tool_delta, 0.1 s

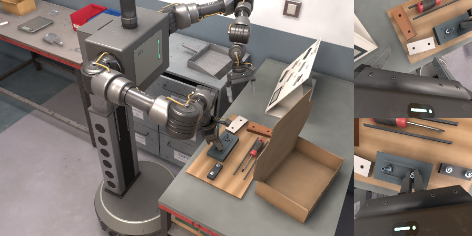R 186 1059 1024, 42 91 -5, -13 0 -99, 8. L 302 968 1251, 16 90 -40, -93 0 -36, 110. Base. Camera 1114, 0 66 75, 100 0 0

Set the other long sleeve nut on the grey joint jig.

R499500500500500501518 L500500500 B500500500
